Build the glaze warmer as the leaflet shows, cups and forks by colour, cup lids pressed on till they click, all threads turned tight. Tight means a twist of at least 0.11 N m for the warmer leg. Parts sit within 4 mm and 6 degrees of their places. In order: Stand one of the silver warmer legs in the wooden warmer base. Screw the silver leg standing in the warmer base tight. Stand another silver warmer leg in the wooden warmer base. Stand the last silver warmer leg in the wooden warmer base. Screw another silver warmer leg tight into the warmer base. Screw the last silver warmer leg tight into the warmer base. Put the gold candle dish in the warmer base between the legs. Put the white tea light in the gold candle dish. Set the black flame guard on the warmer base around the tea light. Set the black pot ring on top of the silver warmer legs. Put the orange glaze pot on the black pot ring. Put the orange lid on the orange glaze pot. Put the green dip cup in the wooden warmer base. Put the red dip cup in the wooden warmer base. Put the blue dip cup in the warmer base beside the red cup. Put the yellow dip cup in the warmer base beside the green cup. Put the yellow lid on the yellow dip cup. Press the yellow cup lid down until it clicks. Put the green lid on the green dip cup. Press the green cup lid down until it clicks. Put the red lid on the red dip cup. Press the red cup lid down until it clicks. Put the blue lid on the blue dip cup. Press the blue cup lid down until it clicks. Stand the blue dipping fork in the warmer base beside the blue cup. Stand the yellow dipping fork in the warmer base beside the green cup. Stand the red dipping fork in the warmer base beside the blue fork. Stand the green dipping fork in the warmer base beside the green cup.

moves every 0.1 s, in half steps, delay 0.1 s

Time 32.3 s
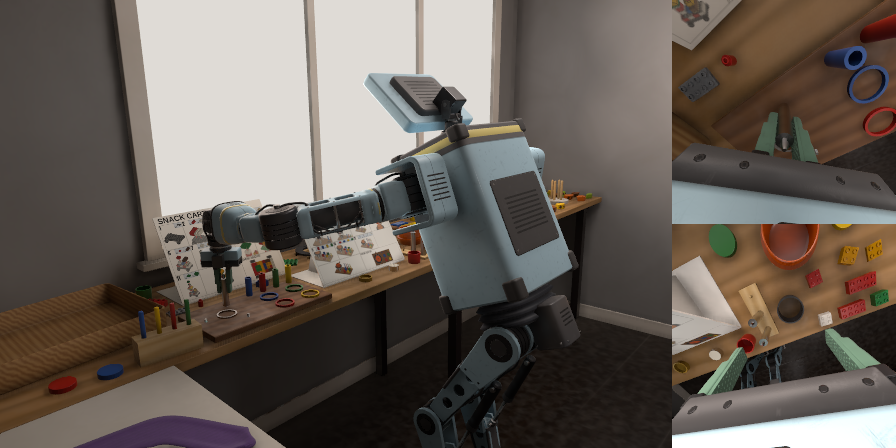C513 R588598740500600500583500555110e664551730 L411629602500600499599500483019e464568547

L499498501503608500500e500496500
L499498501503610500500
L499498501503610500500
L499498501503610500500
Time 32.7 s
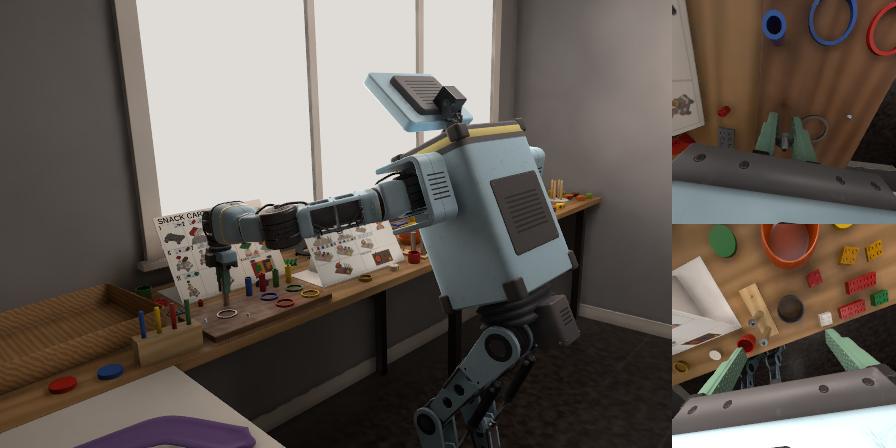C513 R588598740500600500583500555110e664551730 L411629602500600499554499416019e464568547

L499498501501608501500e499492499
L499498501501608501500
L499498501503608500500
L499498501503610500500
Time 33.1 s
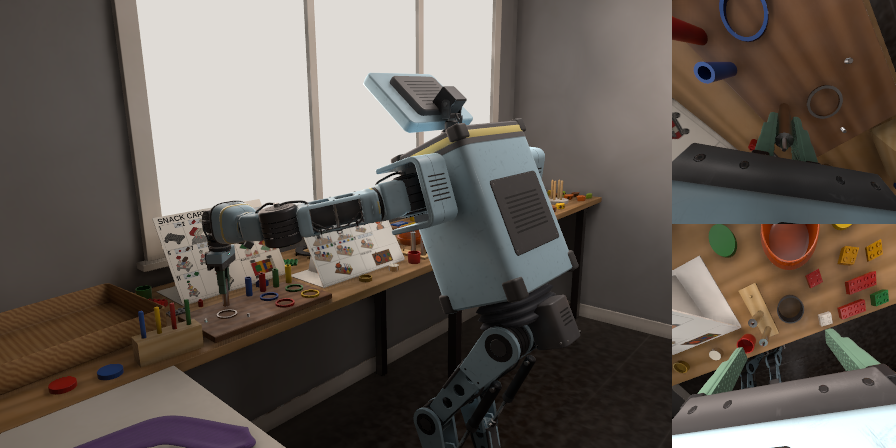C513 R588598740500600500583500555110e664551730 L411629602500600499475499403019e464567547

L500498500501584501500
L500498500503540500500
hold
hold
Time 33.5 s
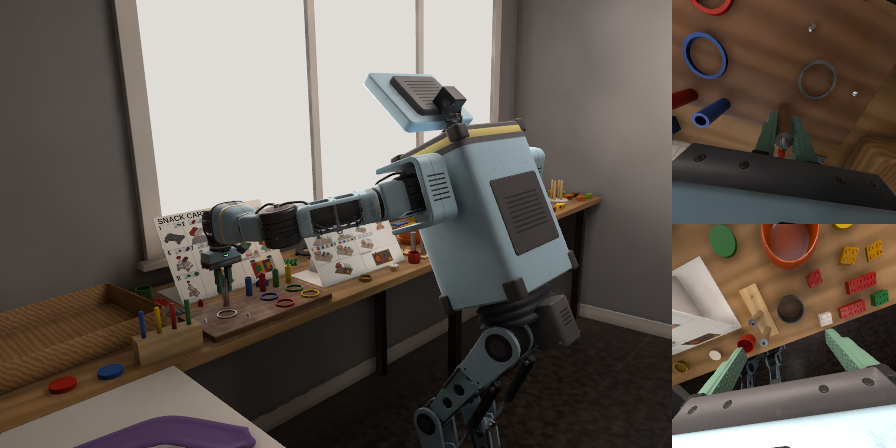C513 R588598740500600500583500555110e664551730 L411629602500600499433499426019e464567547

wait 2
L500498500501500501510
L500498500501500501508
L500500500501500499500
hold
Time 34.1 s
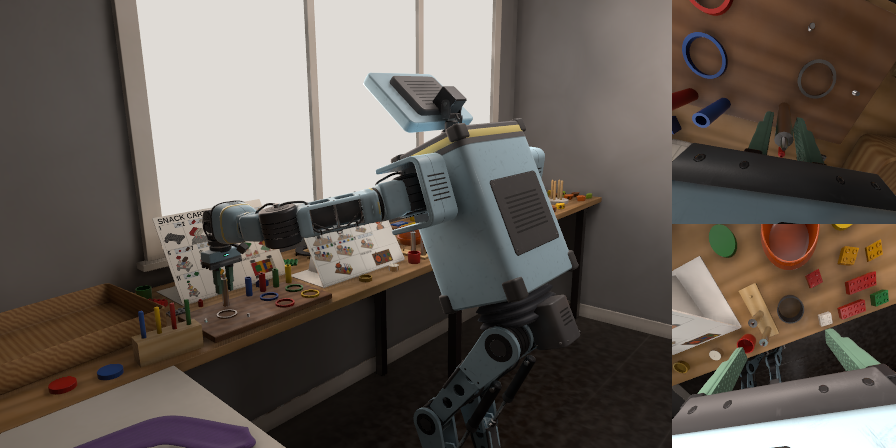C513 R588598740500600500583500555110e664551730 L411629602499600499433499426027e464567547

L500502500500476500500
L500500500500432500500e500496497
L500500500499402499500
L500500500499392499500
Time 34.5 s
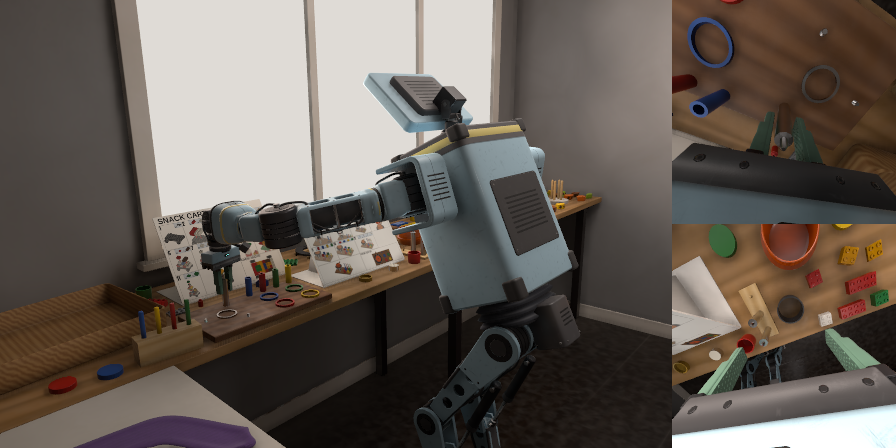C513 R588598740500600500583500555110e664551730 L411629602500600500452500412027e464567547

L501500499500392500500
L501500499500392500500
L500500500499392499500e501498501
L500500500499390499500
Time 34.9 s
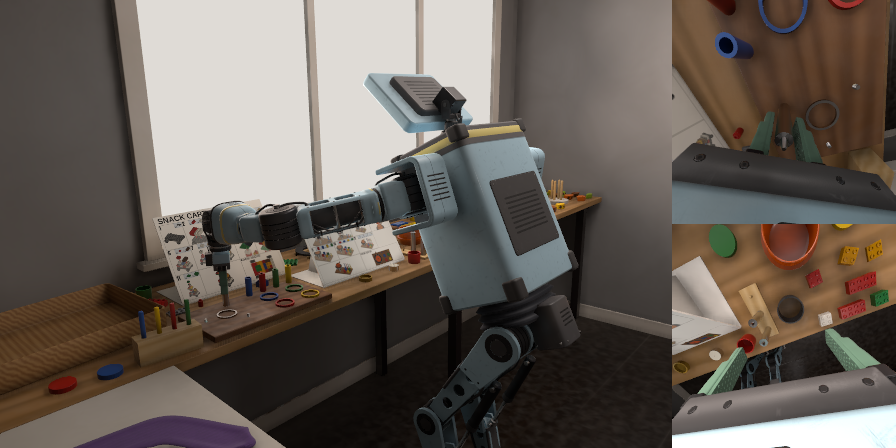C513 R588598740500600500583500555110e664551730 L411629602500600500531500405027e464568547

L500500500500392500500
L500502500500392500500
L500500500500392500500e500496497
L501500501500392497500
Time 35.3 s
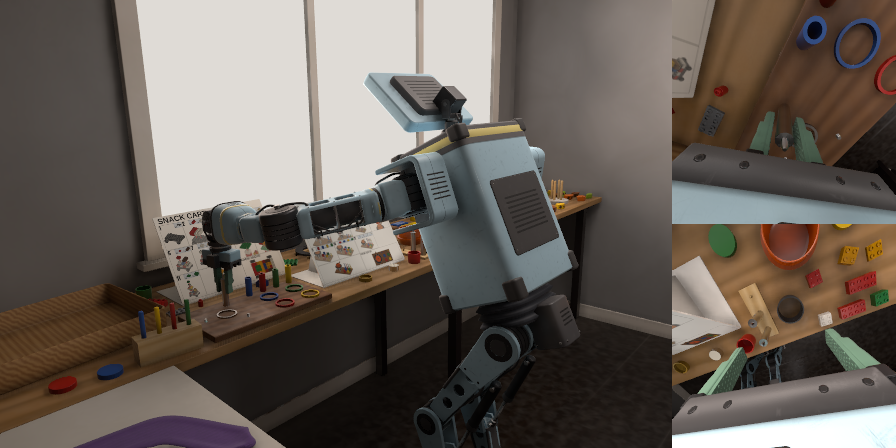C513 R588598740500600500583500555110e664551730 L411629602500600500591500458027e464568547

L500498500500390497500
L500500500499390499500
L500500500500392500500
L501500501500392500500
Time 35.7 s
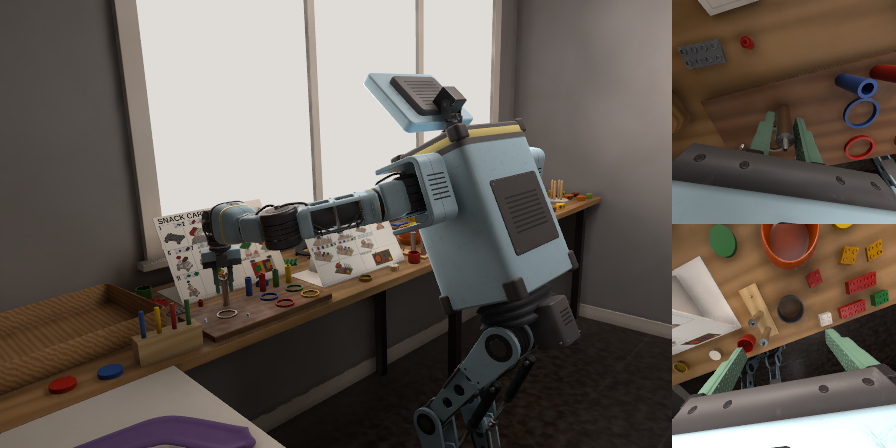C513 R588598740500600500583500555110e664551730 L411629602500600500592500539027e464568547

L500500500499390499500e501496499
L501500501499392499500
L500498500500392500500
L500500500500392500500
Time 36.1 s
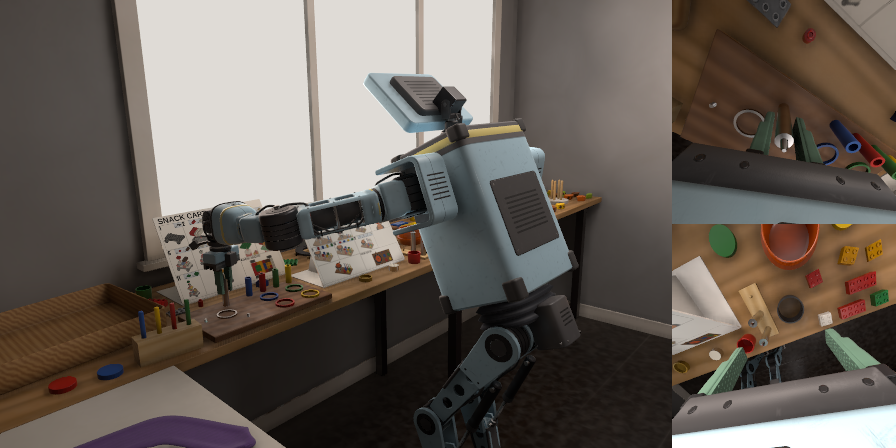C513 R588598740500600500583500555110e664551730 L411629602500600500535500594027e464568547

L500500500499392499500
L500502500500390497500
L499500501500390500500e500498500
L499500501500392500500
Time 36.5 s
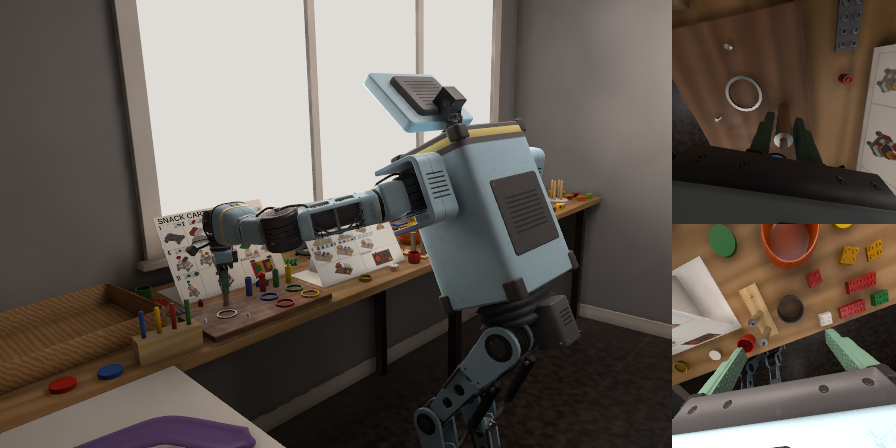C513 R588598740500600500583500555110e664551730 L411629602500600500455500589027e464570547

L500498500500392500500
L501502499499390499500
L500500500499392499500
L499500501500392500500e500498500
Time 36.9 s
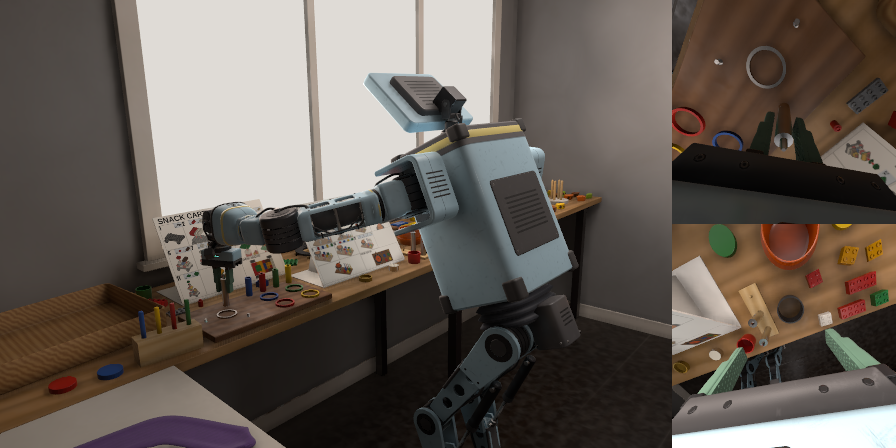C513 R588598740500600500583500555110e664551730 L411629602500600499404500527027e464570547

L500500500500416500500
L499500499500460500500
L500500500500490500500
L500500500
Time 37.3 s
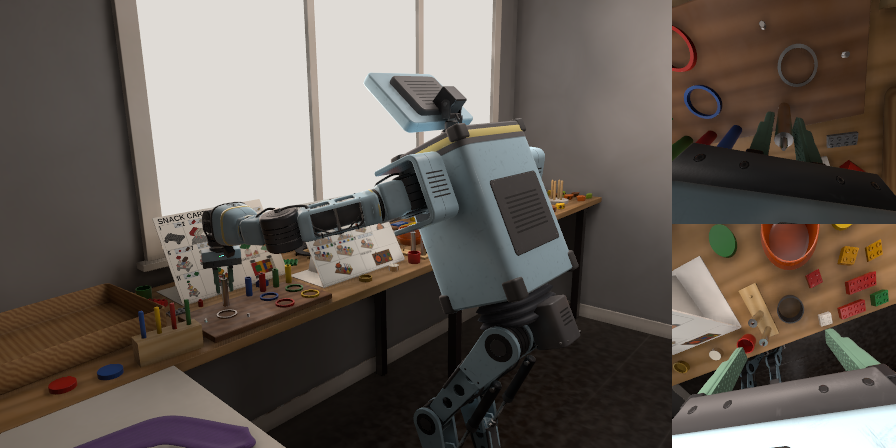C513 R588598740500600500583500555110e664551730 L411629602500600499405500470027e464570547

L500500500500500500485
hold
hold
hold
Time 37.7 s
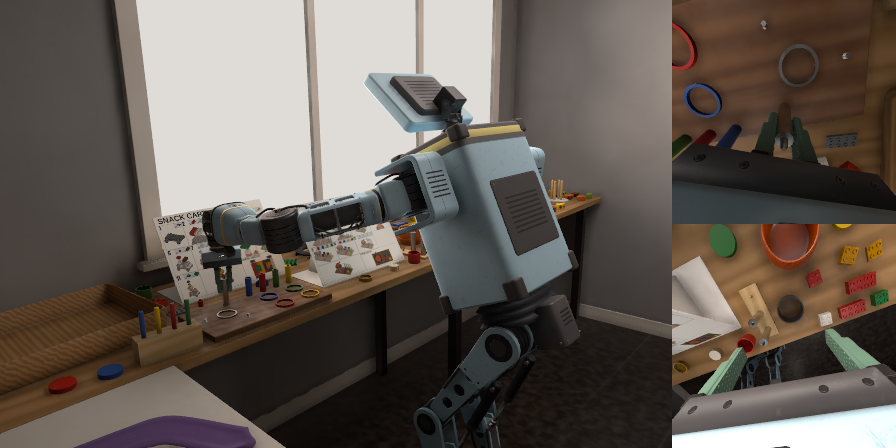C513 R588598740500600500583500555110e664551730 L411629603500600500405500469020e464570547

L500500500500524500500
L500500500500568500492
L500500500501600501500
L500500500501608501500
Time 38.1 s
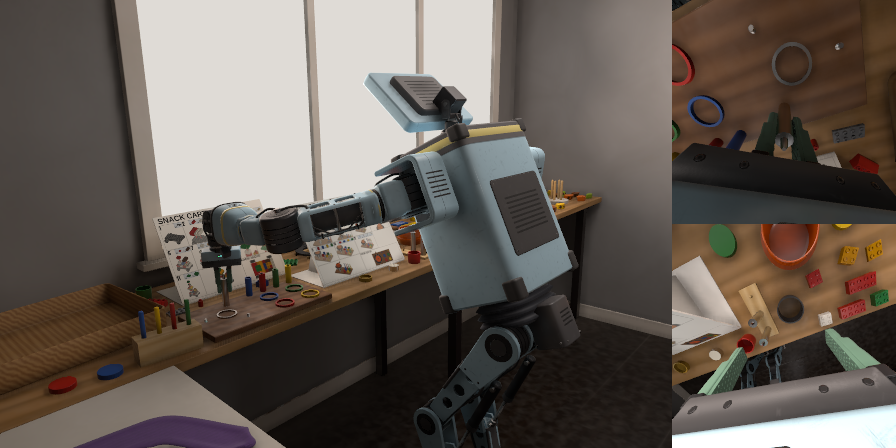C513 R588598740500600500583500555110e664551730 L411629603500600499400500493019e464570547

L500500500500608500500e499494501
L500500500501608501500
L500500500501608501500
L499500501501608501500
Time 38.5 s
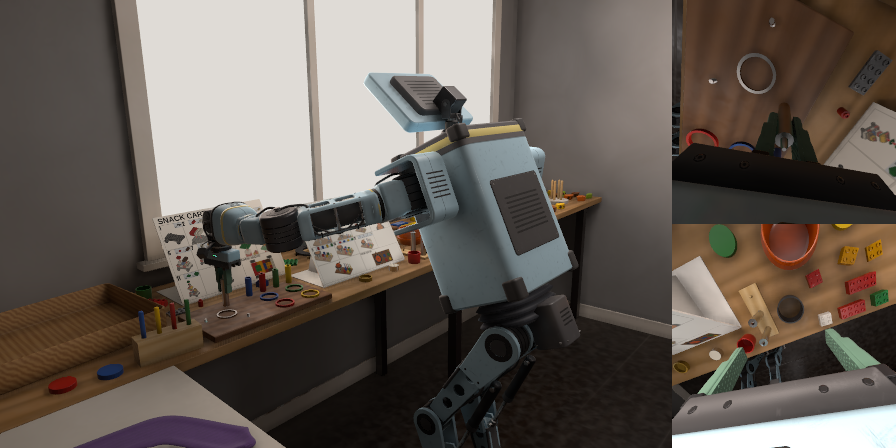C513 R588598740500600500583500555110e664551730 L411629602500600499427500568019e464569547

L499500501501608501500e499494499
L499500501501608501500
L497500500501610501500
L499500501501608501500
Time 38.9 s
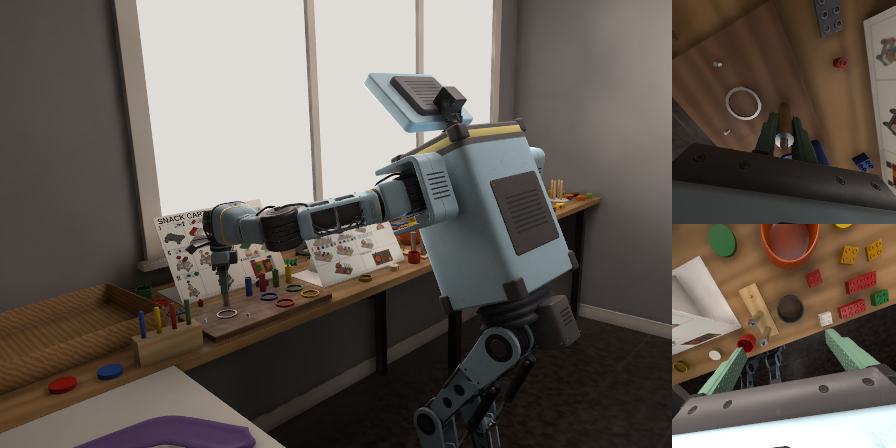C513 R588598740500600500583500555110e664551730 L411629602500600499500501600019e464569547

L499500501503608500500
L499500501503610500500e500492497
L499500501503610500500
L499500501503610500500
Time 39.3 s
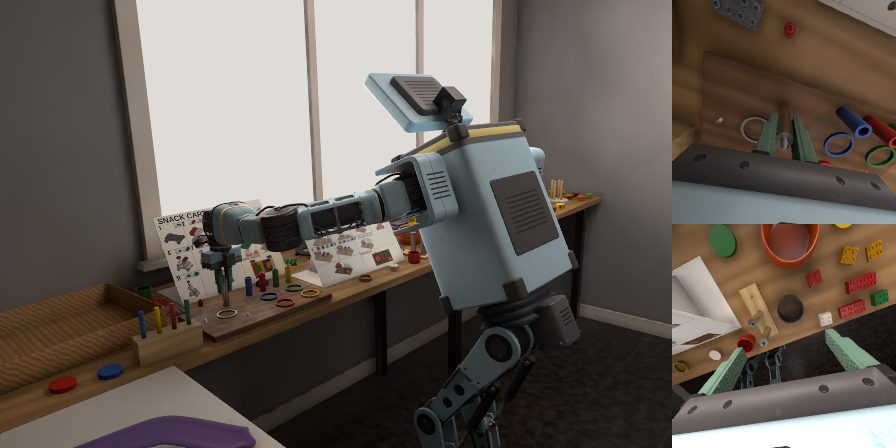C513 R588598740500600500583500555110e664551730 L411629602500600499573501568019e464568547

L499500501503608500500
L499498501503608500500
L499498501503608500500e501492496
L499498501503610500500
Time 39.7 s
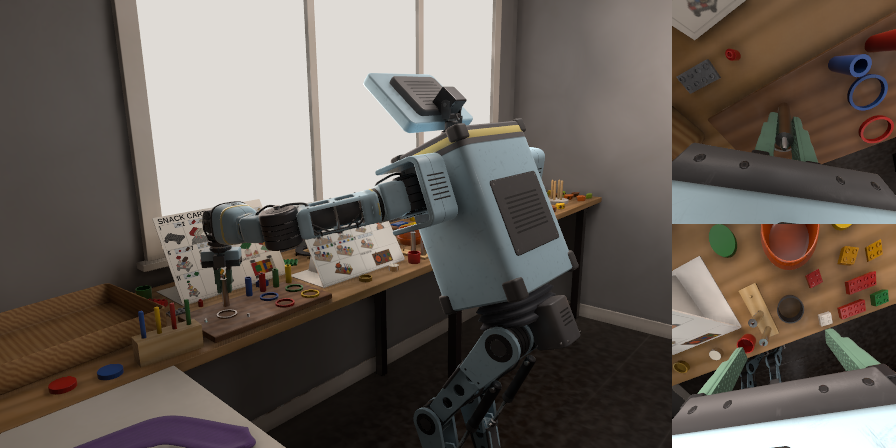C513 R588598740500600500583500555110e664551730 L411629602500600499600500493019e464568547

L499498501503608500500
L499498501503608500500
L499498501503608500500
L499498501503608500500
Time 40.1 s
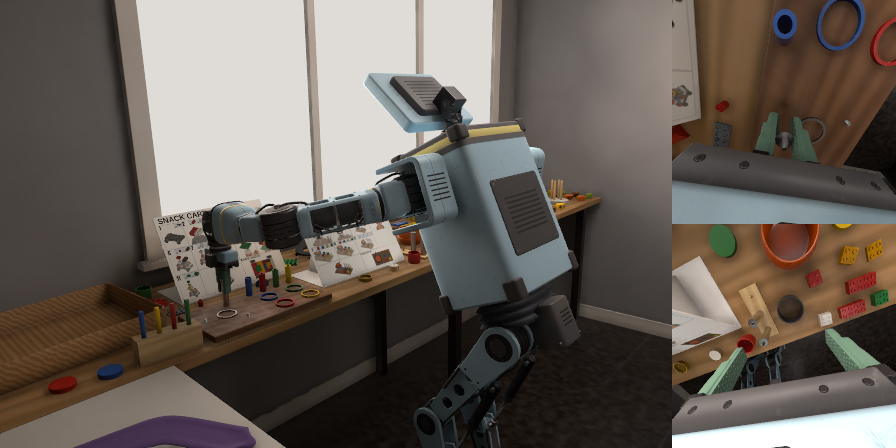C513 R588598740500600500583500555110e664551730 L411629602500600499562499422019e464568547

L499498501503608500500e499494501
L499498501503608500500
L499498501501608501500
L500498500501610501500
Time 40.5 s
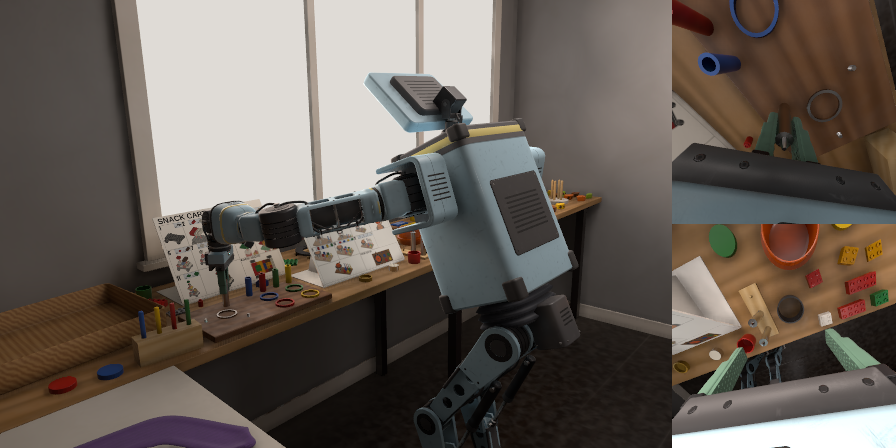C513 R588598740500600500583500555110e664551730 L411629602500600499486499401019e464567547

L500498500503584500500
L500498500503540500500
hold
hold
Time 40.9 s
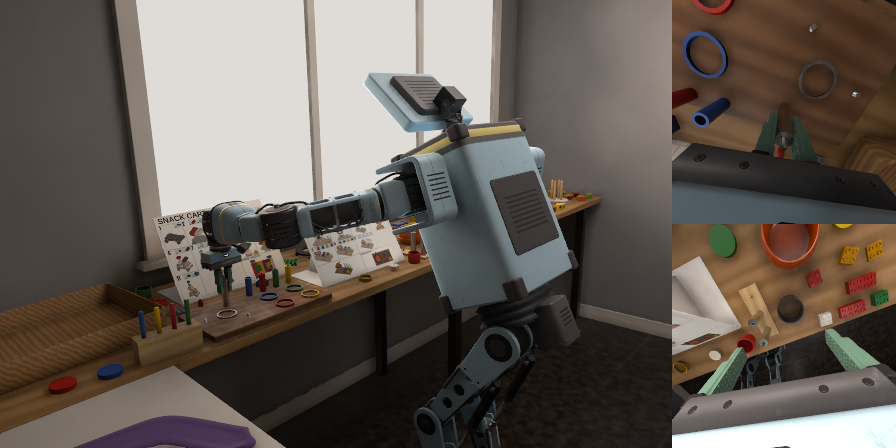C513 R588598740500600500583500555110e664551730 L411630602500600499433499426019e464568547

L500498500503500500510
L500498500503500500508
hold
L500502500500500500500
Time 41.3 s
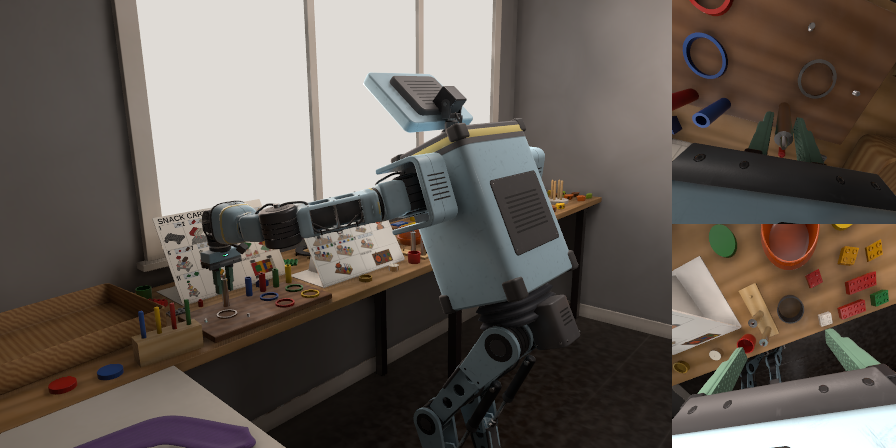C513 R588598740500600500583500555110e664551730 L411629602500600500433500426027e464567547

L500502500500492500500
L500500500499454499500e499494501
L500500500499414499500
L500500500500396500500
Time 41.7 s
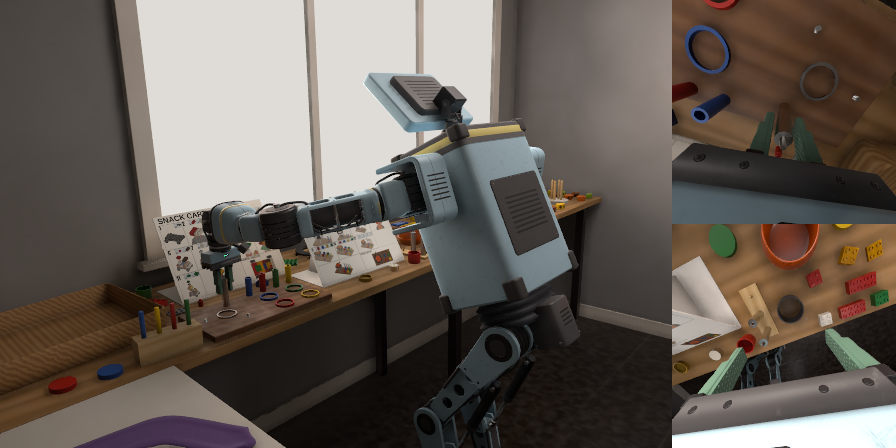C513 R588598740500600500583500555110e664551730 L411629602500600500444500417027e464567547

L501500499500392500500
L501500499499392499500
L500500500499392499500e500500503
L500500500500392500500
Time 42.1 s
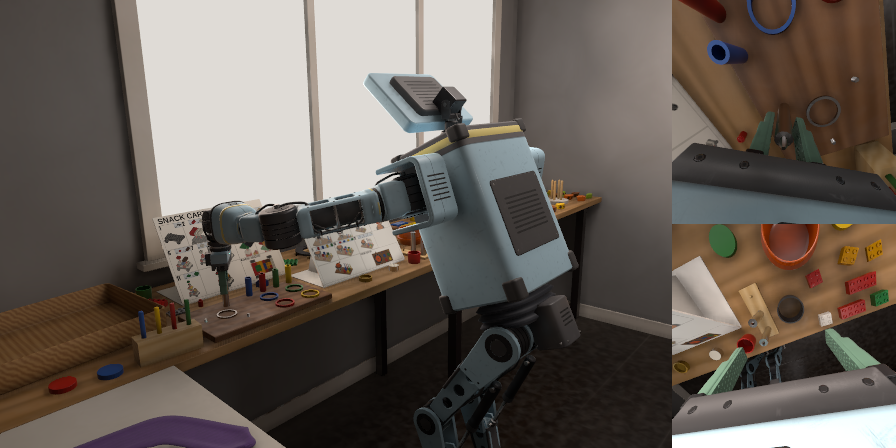C513 R588598740500600500583500555110e664551730 L411629602500600499521500402027e464568547

L500500500500392500500
L500500500499392499500e500498500
L500500500499390499500
L500500500500390500500
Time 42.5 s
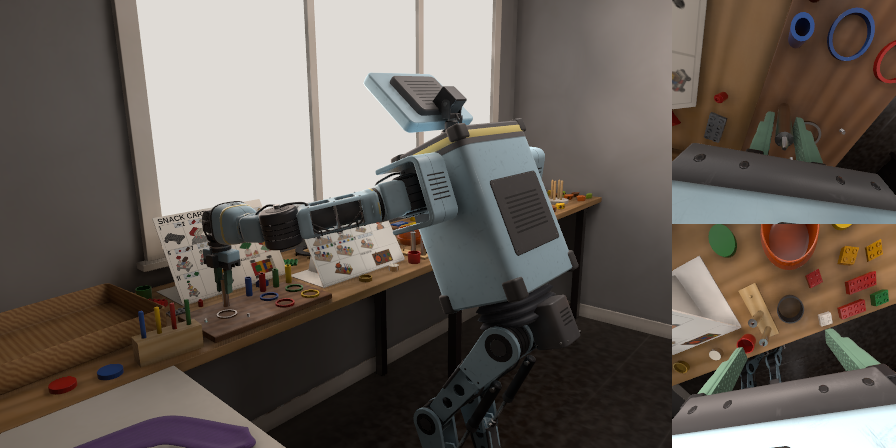C513 R588598740500600500583500555110e664551730 L411629602500600499586500448027e464568547

L500500500500392500500
L500500500501392499500
L501500501500390497500e501500501
L500500500499392499500
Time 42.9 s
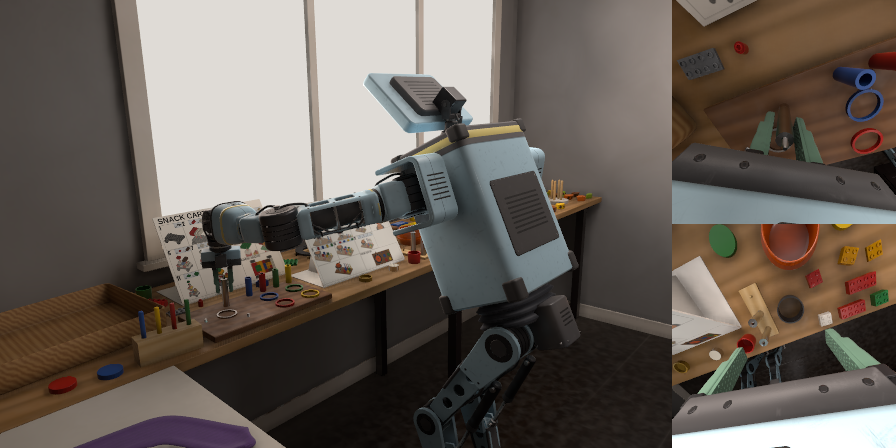C513 R588598740500600500583500555110e664551730 L411629602500600500596500528027e464569547

L500498500500392500500
L501502501500392500500
L501500501499392499500e499498501
L501500501499392499500
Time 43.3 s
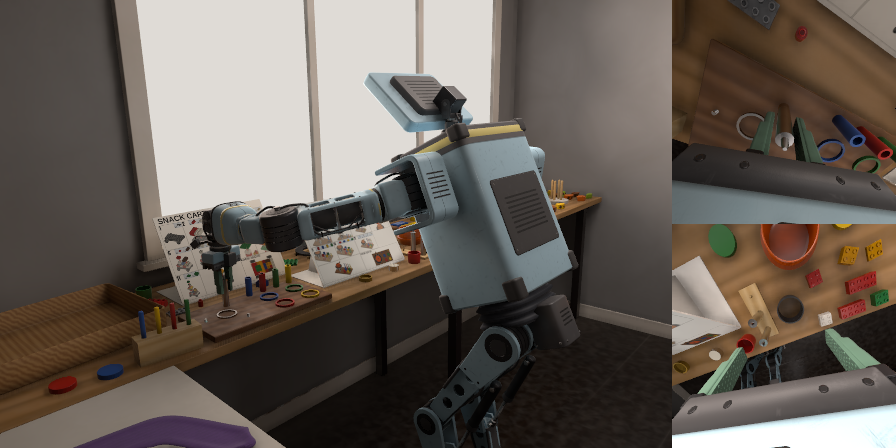C513 R588598740500600500583500555110e664551730 L411629602500600500545500590027e464569547

L500498500500390500500
L500500500500390500500
L499500499500392497500
L499500501500392497500e500498503
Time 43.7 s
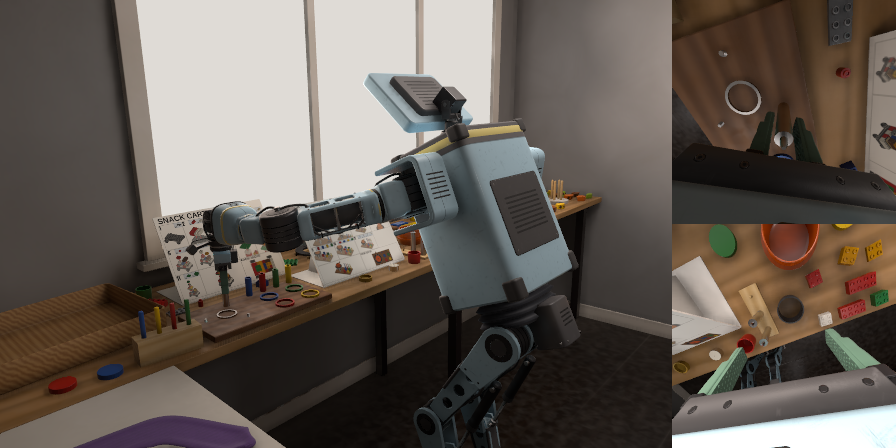C513 R588598740500600500583500555110e664551730 L411629602500600500465500594027e464569547

L499500501500392500500
L500500500500392500500
L501502499499390499500
L500500500499392499500
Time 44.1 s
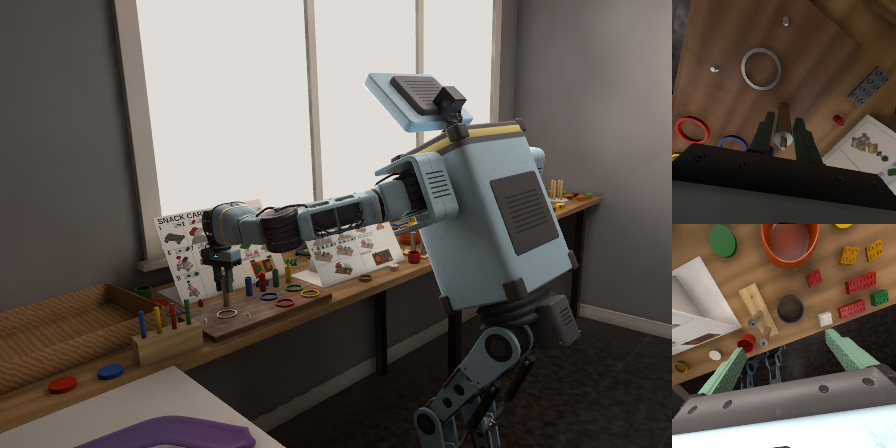C513 R588598740500600500583500555110e664551730 L411629603500600500407500538027e464570547

L499500501500398500500e500498500
L497500500500436500500
hold
hold
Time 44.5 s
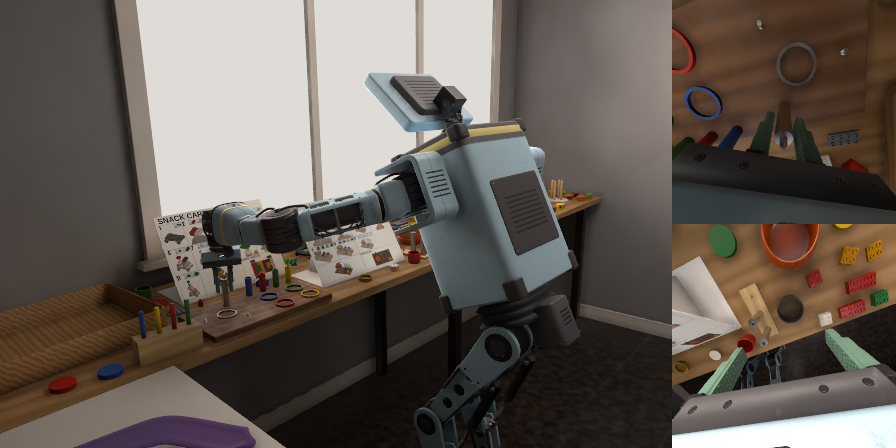C513 R588598740500600500583500555110e664551730 L411629603500600500404500471027e464570547

L500500500500500500485
hold
hold
L499500499
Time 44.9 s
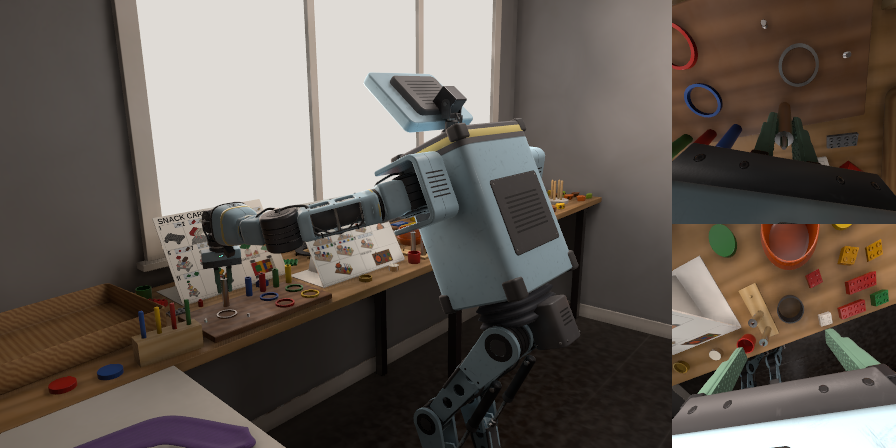C513 R588598740500600500583500555110e664551730 L411629603500600500405500470020e464570547

L499500499500508500500
L499500499500546500492
L500500500500586500500
L500500500501606501500
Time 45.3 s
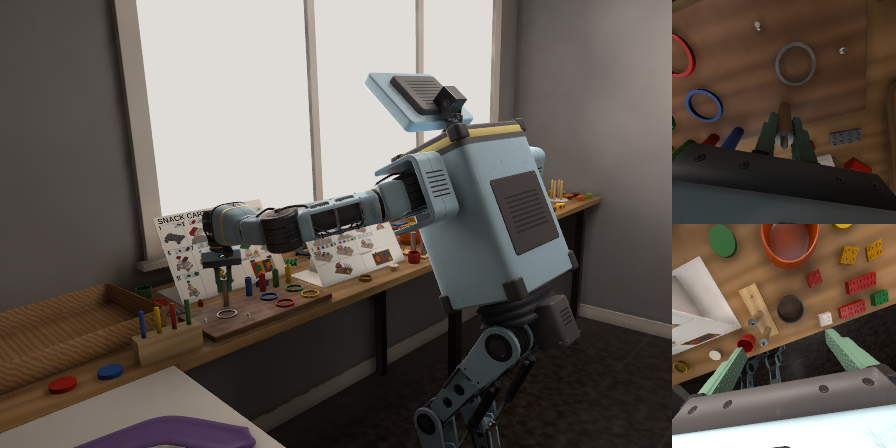C513 R588598740500600500583500555110e664551730 L411629603500600500401500484019e464570547

L499500499501610501500
L499500499501610501500e499492499
L499500499501608501500
L499500499501608501500
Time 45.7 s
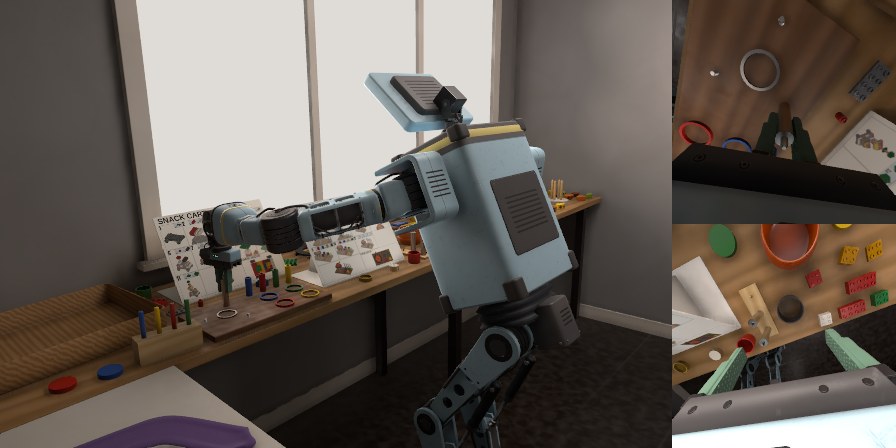C513 R588598740500600500583500555110e664551730 L411629603500600500420500560019e464569547

L497500500501610501500
L497500500501608501500
L497500500501608501500e500492497
L497500500501610501500
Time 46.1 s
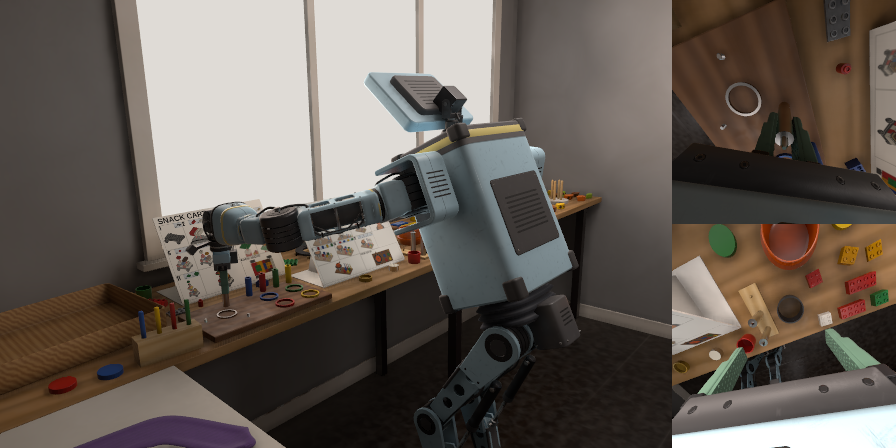C513 R588598740500600500583500555110e664551730 L412629602500600499490501599019e464569547

L497500500501610501500
L497500500504610501500
L497500503504608501500
L497498503503608500500
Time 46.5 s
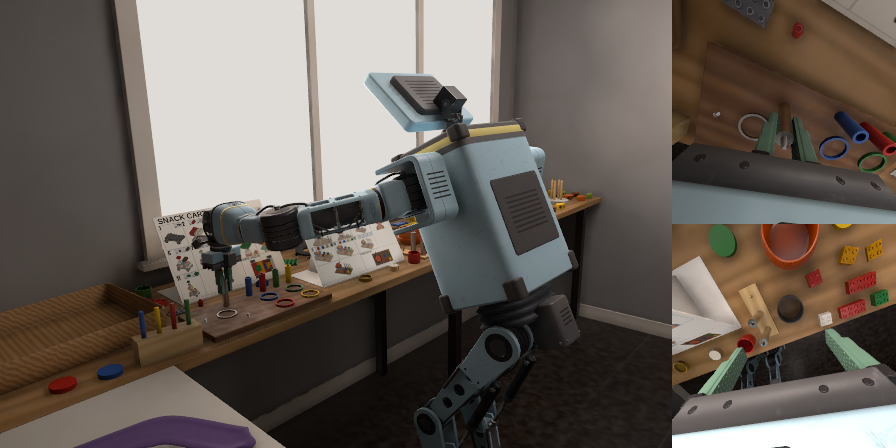C513 R588598740500600500583500555110e664551730 L412629602500600499566501575019e464569547

L497498503503610500500e500490497
L499498501503610500500
L499498501503608500500
L500498503503610500500
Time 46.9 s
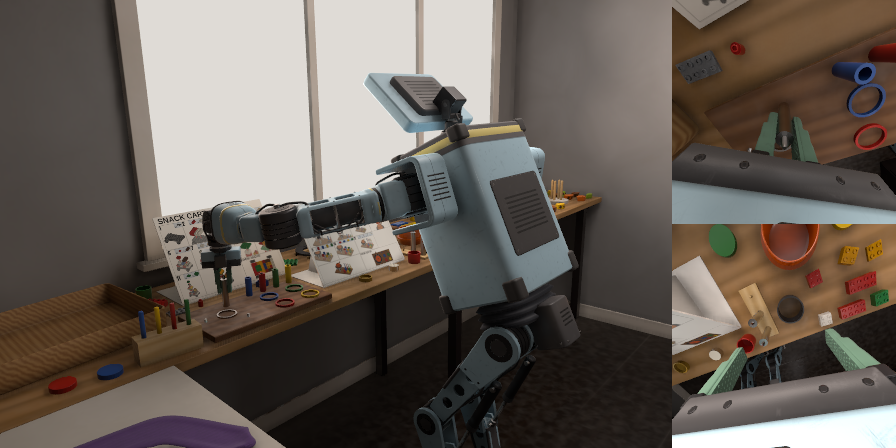C513 R588598740500600500583500555110e664551730 L411629602500600499600500503019e464568547

L500498503503610500500
L500498503503608500500
L500498503503608500500e500494500
L500498503503608500500
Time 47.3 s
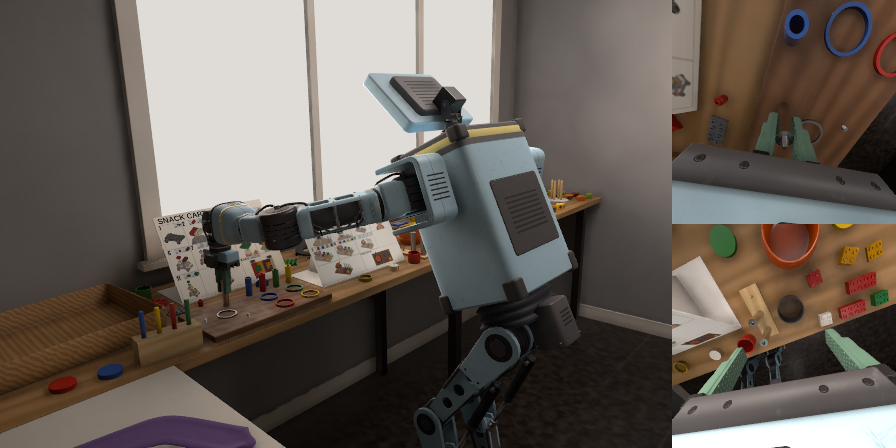C513 R588598740500600500583500555110e664551730 L411629602500600499570499429019e464568547

L500498503501608501500
L501498501501610501500
L501498501503610500500
L501498501503610500500e499494499
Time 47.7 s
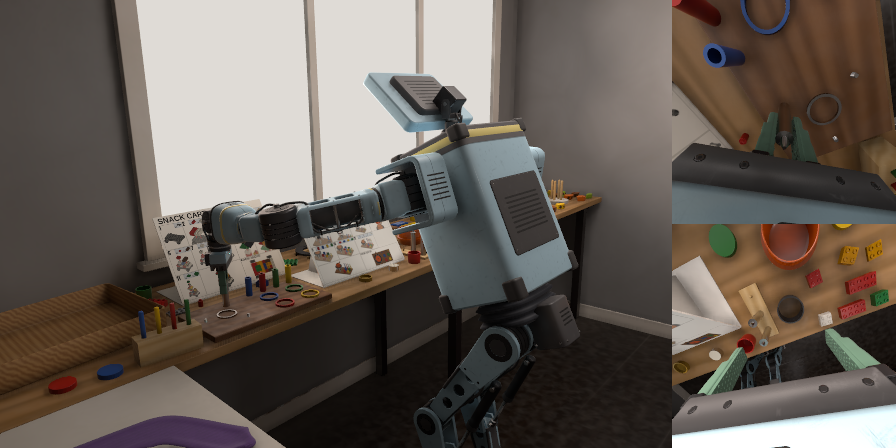C513 R588598740500600500583500555110e664551730 L411630602500600499495499400019e464568547

L501498501503600500500
L500498500503562500500
L500498500503522500500
hold
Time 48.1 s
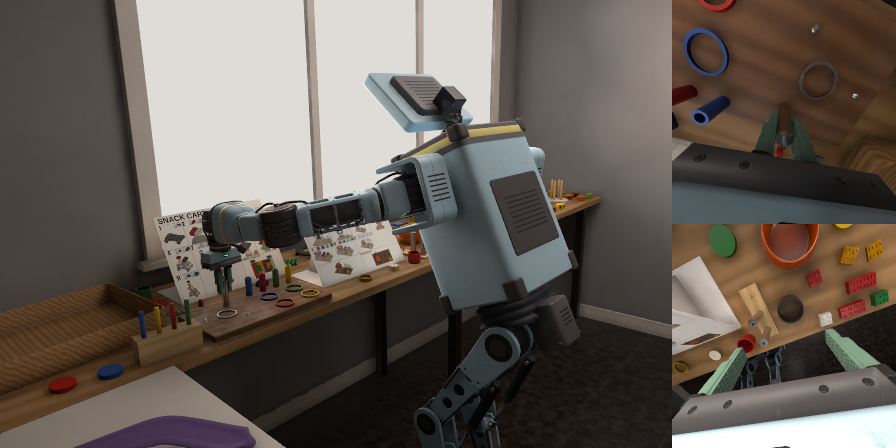C513 R588598740500600500583500555110e664551730 L411630602500600499434499425019e464567547

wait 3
L500496500
hold
hold
L500496500503500500510
L500496500503500500508
hold
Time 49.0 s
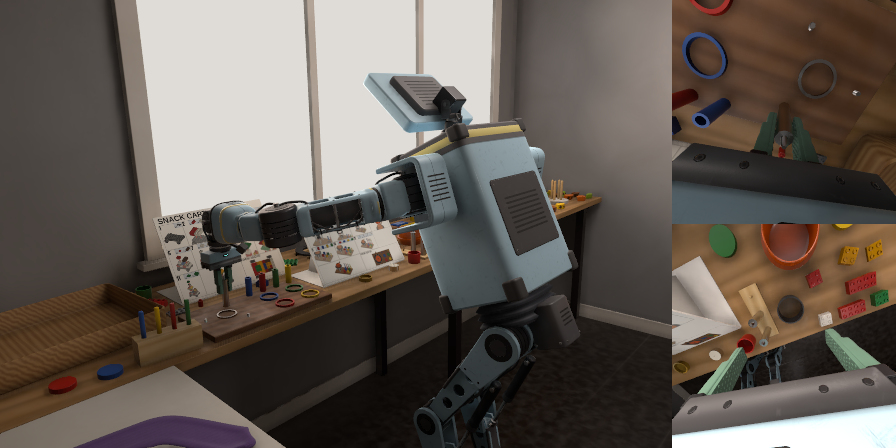C513 R588598740500600500583500555110e664551730 L411629603500600500433500426028e464567547

L501500499500500500500
L500502500500476500500
L500502500499432499500
L500500500499402499500
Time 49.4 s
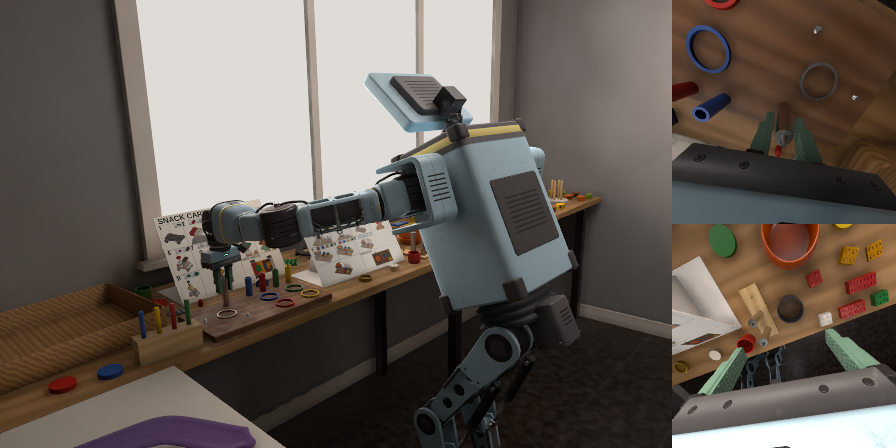C513 R588598740500600500583500555110e664551730 L411629602500600500444500417027e464567547

L500500500500394500500e500496497
L501500499500392500500
L501500499499392499500
L500500500499392499500
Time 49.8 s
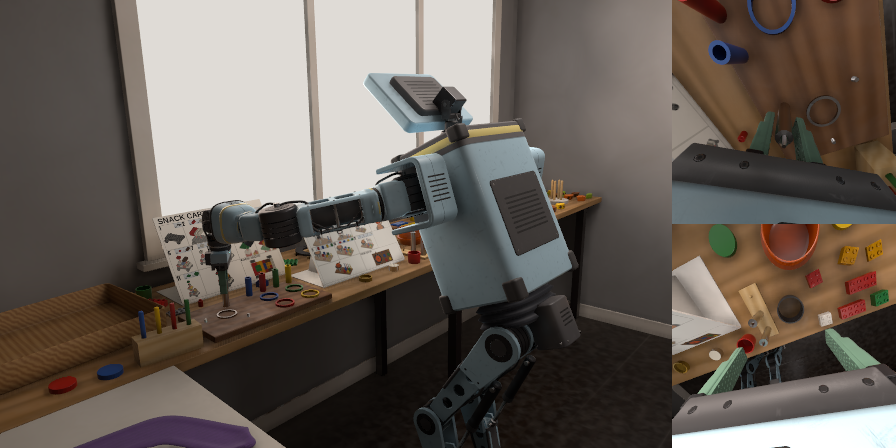C513 R588598740500600500583500555110e664551730 L411629602500600500521500402027e464567547

L500500500500392500500
L500500500500392500500
L500500500500392500500e500496500
L500500500499392499500
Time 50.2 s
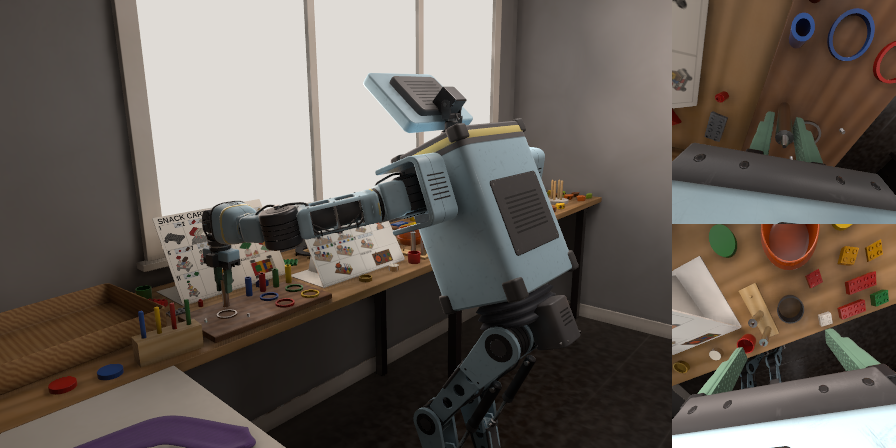C513 R588598740500600500583500555110e664551730 L411629602500600500586500449027e464568547

L500500500500392497500
L503502500501392499500
L500500500500390500500
L500498500499390499500e499498501
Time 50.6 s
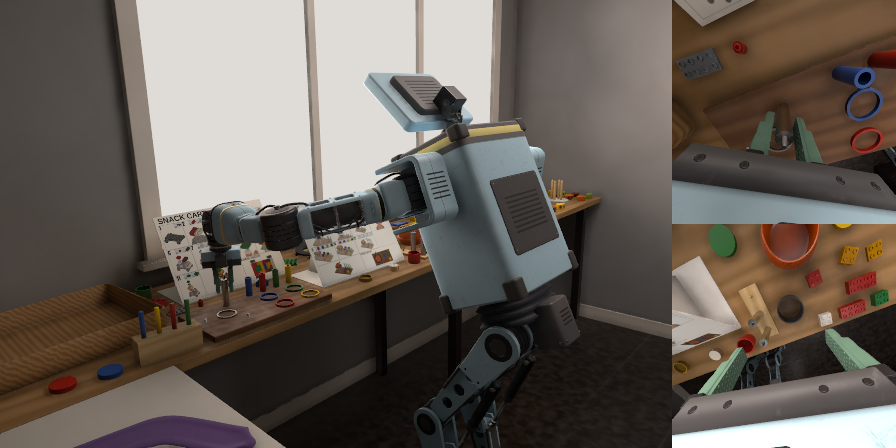C513 R588598740500600500583500555110e664551730 L411629602500600500596500528027e464568547

L501500501499392499500
L500500500500392500500
L500500500500392500500
L500500500499390499500
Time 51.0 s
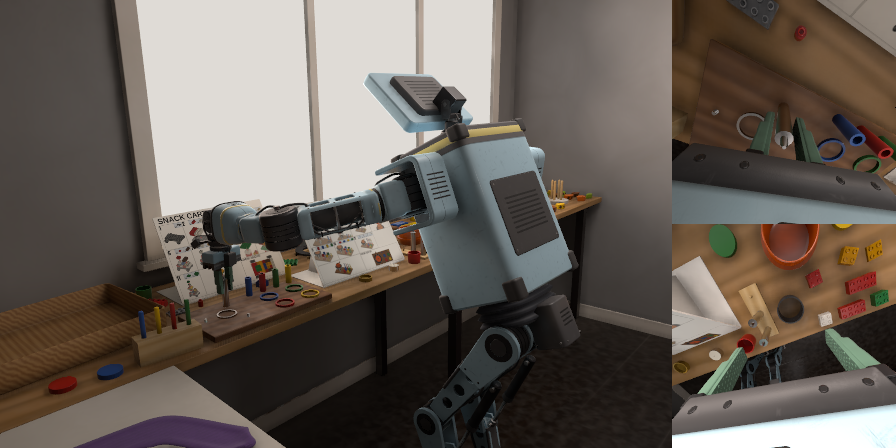C513 R588598740500600500583500555110e664551730 L411629602500600500545500589027e464569547

L501500501500390497500e500496500
L499500501501390499500
L499498501500392500500
L500500500499392499500
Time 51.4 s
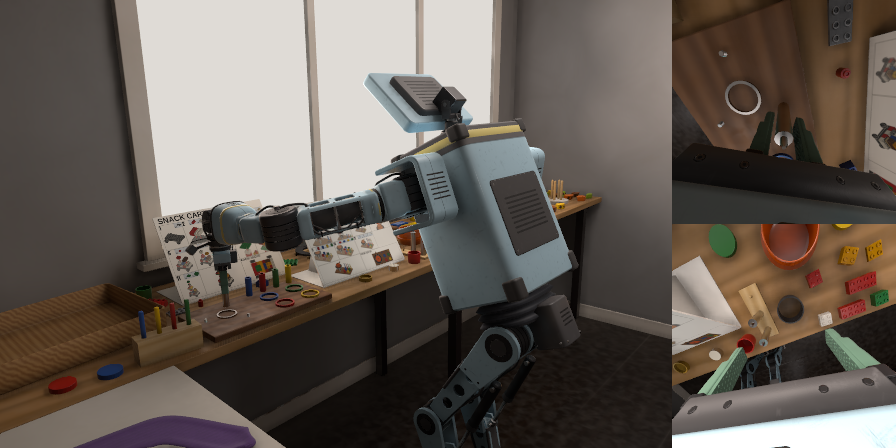C513 R588598740500600500583500555110e664551730 L411629602500600500464500593027e464569547

L500500500499392499500
L500500500500392500500
L500500500500392500500e499500501
L500500500500392500500
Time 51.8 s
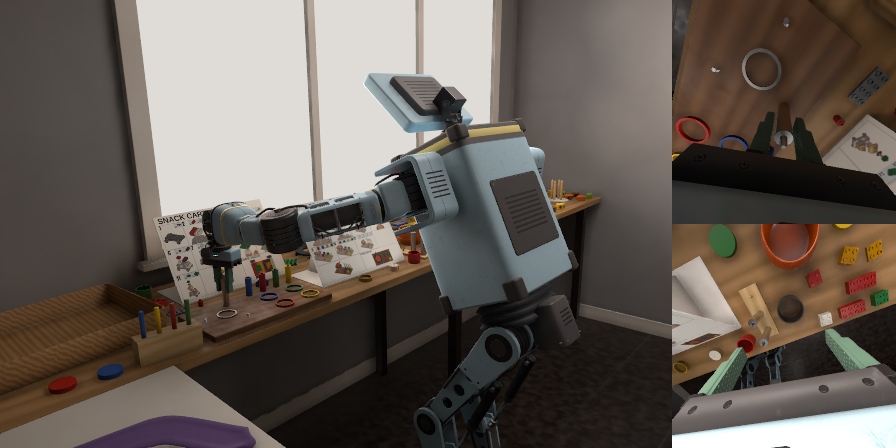C513 R588598740500600500583500555110e664551730 L411629602500600500407500538027e464570547

L499500501500392500500
L500502500499416499500
L500500500500460500500
L500500500500490500500
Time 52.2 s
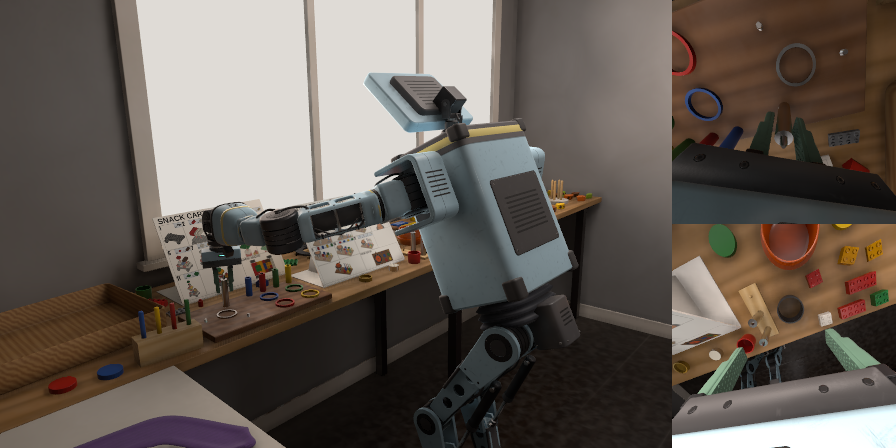C513 R588598740500600500583500555110e664551730 L411629603500600499404500471027e464570547

hold
L500500500500500500485
hold
hold
